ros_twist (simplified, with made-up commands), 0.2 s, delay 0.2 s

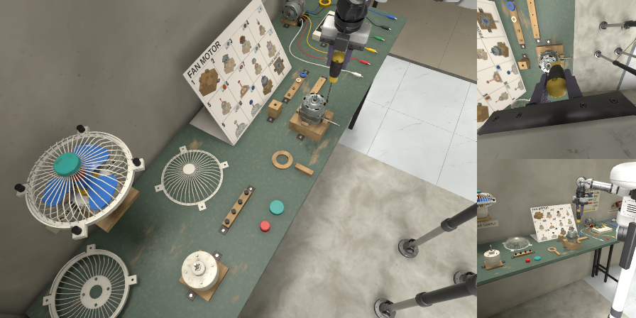R 719 -90 276, 0 -1 -100, -99 -15 1, 31. Base. Camera 563 596 913, 31 -39 -87, -84 -53 -6

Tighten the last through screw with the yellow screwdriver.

twist: {linear: {x: 0.000, y: 0.000, z: 0.000}, angular: {x: 0.00, y: 0.05, z: 2.23}}
gripper: {position: 0.021}
cmd_vel: {linear: {x: 0.000, y: 0.000}, angular: {z: 0.00}}
